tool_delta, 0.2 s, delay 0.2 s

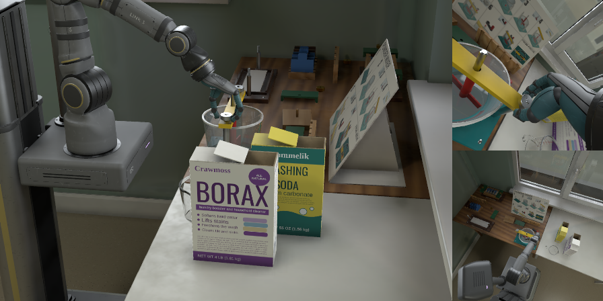R -9 647 1597, -1 100 0, 97 1 -26, 31, tips 14 16 104, 17 59 106, 4 60 105. Base. Camera 821, -1 42 91, 100 1 0

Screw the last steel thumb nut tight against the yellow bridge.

R498500501500499393498t500499500i500496500m500500500 B500500500
